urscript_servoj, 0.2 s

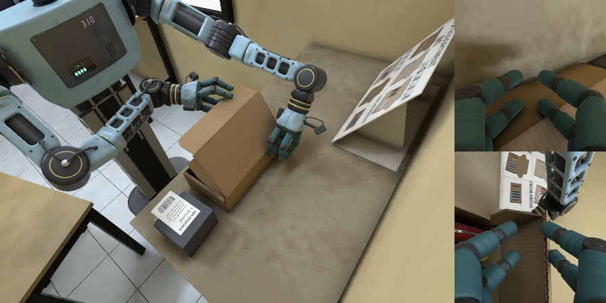R joints 53 6 -98 108 -28 -69 92, 409 193 187, 80 58 -17, 21 0 98, 23, tips 18 -21 131, 19 18 130, -19 28 132, -19 -19 131. L joints 52 22 -32 45 76 -87 93, 588 186 61, -3 -62 -79, 2 -79 61, 15, tips 19 16 131, 19 -16 131, -19 -16 131, -19 17 131. Torso joints 699. Base. Camera 839 -195 659, -50 39 -78, 75 65 -16
servoj([0.9230, 0.0971, -1.7178, 1.8826, -0.4846, -1.2130, 1.6077]) # right
rq_move(202) # right
set_thumb([0.018, -0.021, 0.131]) # right
set_index([0.019, 0.018, 0.130]) # right
set_middle([-0.019, 0.028, 0.132]) # right
set_ring([-0.019, -0.019, 0.131]) # right
servoj([0.9056, 0.3893, -0.5626, 0.7777, 1.3291, -1.5268, 1.6302]) # left
rq_move(220) # left
set_thumb([0.019, 0.016, 0.131]) # left
set_index([0.019, -0.016, 0.131]) # left
set_middle([-0.019, -0.016, 0.131]) # left
set_ring([-0.019, 0.017, 0.131]) # left
set_torso([0.699])
set_base([0.000, 0.000, 0.0000])

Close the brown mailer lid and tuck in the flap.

servoj([0.8894, 0.0970, -1.7296, 1.8475, -0.4865, -1.1927, 1.6333]) # right
rq_move(172) # right
set_thumb([0.018, -0.023, 0.131]) # right
set_index([0.019, 0.030, 0.132]) # right
set_middle([-0.019, 0.025, 0.131]) # right
set_ring([-0.019, -0.023, 0.132]) # right
servoj([0.9014, 0.3901, -0.5616, 0.7807, 1.3293, -1.5237, 1.6350]) # left
rq_move(219) # left
set_middle([-0.019, -0.015, 0.131]) # left
set_ring([-0.019, 0.016, 0.130]) # left
set_base([0.000, 0.000, 0.0002])
